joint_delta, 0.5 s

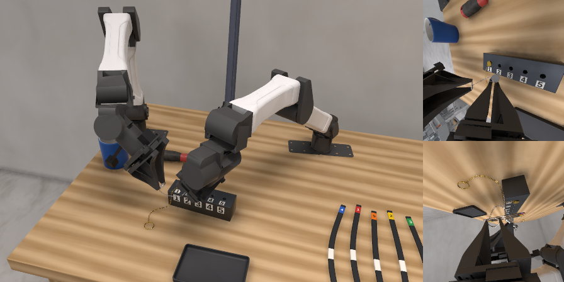R joints 12 6 112 35 48 -53, 405 -137 97, 20 72 -66, -97 25 -1, 23. L joints 34 56 34 82 54 13, 389 -49 100, -24 -54 -81, 32 74 -59, 6. Camera 1084 75 700, -82 -10 -56, -13 99 1

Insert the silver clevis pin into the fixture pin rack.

R506520464514507510496 L482467587486490667494
